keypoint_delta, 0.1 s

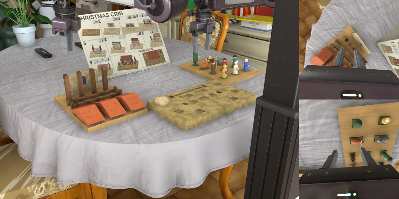R 220 367 1331, 0 100 0, 82 0 58, 63. L -284 272 1016, -12 98 18, 16 -16 97, 26. Base. Camera 1252, -1 42 91, 100 2 0

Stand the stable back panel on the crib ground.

R520524517500500501500499501 L504513520491499500506501499 B500500500
